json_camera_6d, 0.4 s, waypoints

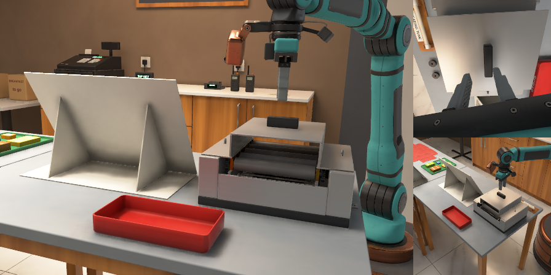R 171 -97 843, -3 98 22, -15 21 -97, 38. Camera 296, 3 -98 -21
{"arm": {"position": [0.171, -0.097, 0.843], "rotation": [0.988, 0.058, -0.143, -0.152, 0.209, -0.966], "gripper": 0.038}}

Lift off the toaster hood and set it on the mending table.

{"arm": {"position": [0.173, -0.082, 0.831], "rotation": [0.947, 0.093, -0.309, -0.322, 0.197, -0.926], "gripper": 0.038}}
